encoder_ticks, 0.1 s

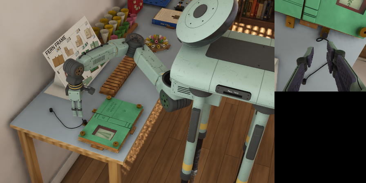R joints 41 102 -80 111 105 -95 55, 654 129 77, 0 0 -100, -29 96 0, 30. Torso joints 602. Base. Camera -61 1188 1220, 28 -72 -63, -93 -38 1
2513,3212,1141,3316,3248,971,2679,30,602,0,0,2048

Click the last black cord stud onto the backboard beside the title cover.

2490,3189,1146,3260,3218,942,2449,30,602,0,0,2048
